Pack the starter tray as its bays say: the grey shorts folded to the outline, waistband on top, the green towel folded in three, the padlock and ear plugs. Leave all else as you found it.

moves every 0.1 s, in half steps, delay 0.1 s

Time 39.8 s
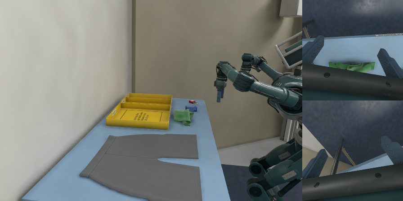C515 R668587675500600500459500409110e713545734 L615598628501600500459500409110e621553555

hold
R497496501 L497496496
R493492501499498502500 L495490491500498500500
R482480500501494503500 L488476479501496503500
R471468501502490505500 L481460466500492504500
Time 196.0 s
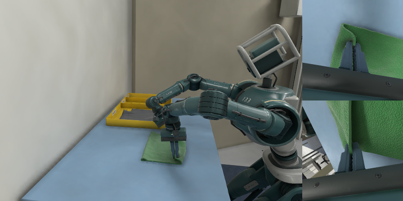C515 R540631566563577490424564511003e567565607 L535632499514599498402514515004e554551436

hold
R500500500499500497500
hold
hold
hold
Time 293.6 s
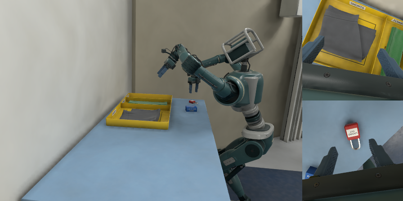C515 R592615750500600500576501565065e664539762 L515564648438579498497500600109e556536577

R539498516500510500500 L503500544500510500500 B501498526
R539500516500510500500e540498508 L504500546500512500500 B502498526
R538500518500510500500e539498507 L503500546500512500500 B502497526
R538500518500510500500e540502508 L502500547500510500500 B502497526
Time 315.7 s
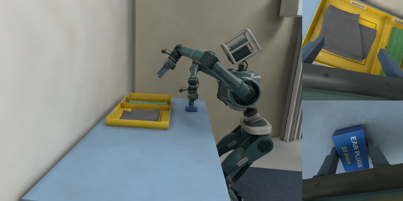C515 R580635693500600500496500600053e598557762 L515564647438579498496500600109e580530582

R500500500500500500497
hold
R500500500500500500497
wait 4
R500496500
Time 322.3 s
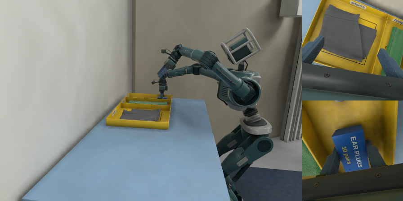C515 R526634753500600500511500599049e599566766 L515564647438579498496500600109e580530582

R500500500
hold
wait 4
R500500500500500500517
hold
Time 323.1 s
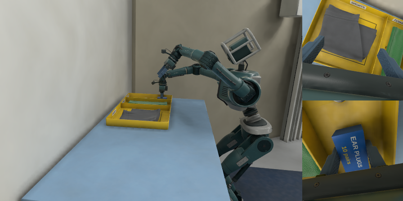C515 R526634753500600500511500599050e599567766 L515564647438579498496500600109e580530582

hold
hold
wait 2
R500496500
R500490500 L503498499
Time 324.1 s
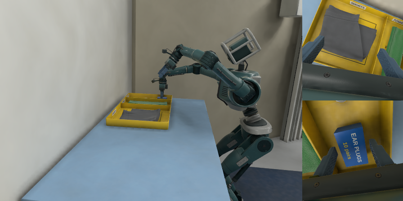C515 R526629752500600500511500599066e599565766 L516564647437578498497500600109e580529581

R500448500500500504500 L512494493500502504500
R501442498500500509509 L515492492500504504500
R503438495502500514500 L515492492500504504500
R509440491502500519506 L515492492500502504500
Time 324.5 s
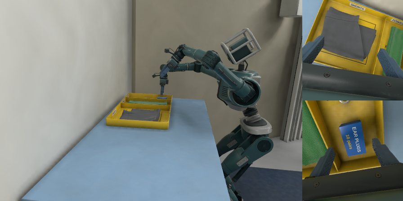C515 R526618752495600500511500599077e602561767 L519562645435576500500500600109e582529577

R512442488501500521500 L515492492500502504500
R513440486501502521507 L515492492501504507500
R514442485501502521500 L515494492501504507500
R515444483504500520503 L515494492500504504500
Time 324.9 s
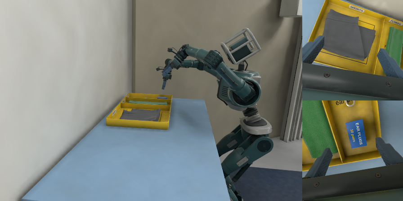C515 R528605749480598502512501599089e609557772 L522561643432573502502500600109e583528573

R514446485504502520500e533482514 L515492492500502504500
R514448485502502519503 L516492490500502504500
R516448485501502521500 L516492490500504504500
R517450484503502521500 L513494491500504504500
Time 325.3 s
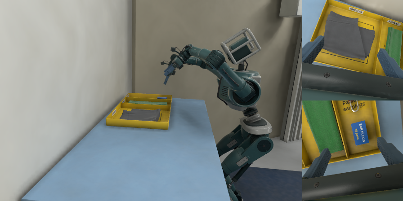C515 R532594746466594504513500599095e616554775 L525559641429571503504500600109e585527570

R517450484504504520500 L515494492500504504500
R518450482504504520505 L515492492500502504500
R518450482502502519500 L515492492499502506500
R519452483502502519503 L515492492499504506500
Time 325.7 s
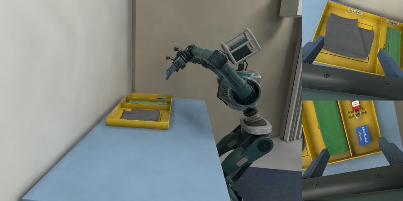C515 R535583742452587508515500599100e622553778 L528558640427568505506500600109e587527566

R520452481504502520500 L516492490500504504500
R521452479503502521503 L516492490500504504500e517496484
R523454480503502521500e522492504 L513492491502502505500
R523456480504502520500e521488503 L515494492500502504500
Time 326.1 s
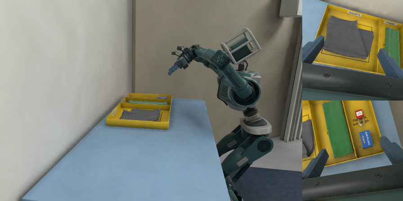C515 R539573738439579510517500599106e627552779 L532556638424565507509500600109e590527562

R522460482503502517500 L513494491500504504500
R519466483501502516503 L512494493500504504500
R516472485502502514500 L509494495
R512478488502502510500 L508496497501500503500
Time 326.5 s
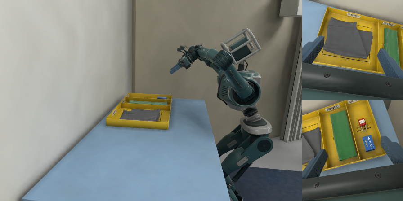C515 R544565734430570513518501598109e630551780 L534555636422562509512500599109e592527559

R508486493502502505500 L506498496
R505492494500500504500
R504496497 L501500498500502500500
R500498500500500500500
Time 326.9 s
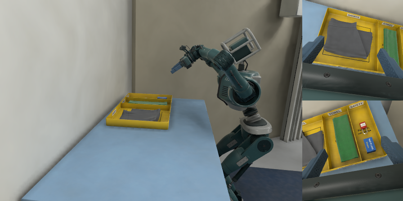C515 R546562733427567514519501598109e631550779 L535554635422561509512500599109e593527558

R500500500
hold
L499500502
hold
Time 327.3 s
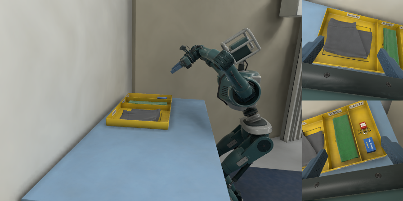C515 R546562733427567514519500598109e631550779 L535555635422561510512500599109e593527557

hold
hold
hold
hold
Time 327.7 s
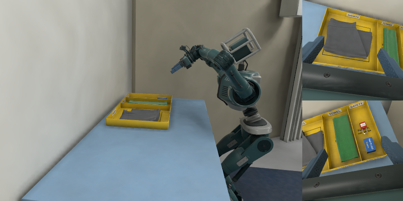C515 R546562733427567514519500598109e631550779 L535555635422562510512500599109e593527558

hold
hold
hold
hold
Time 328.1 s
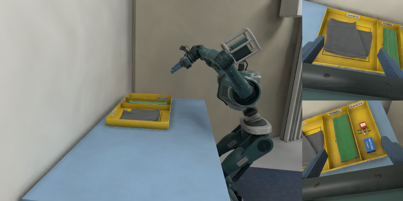C515 R546562733427567514519500598109e631550779 L535555635422562510512500599109e593527558

done
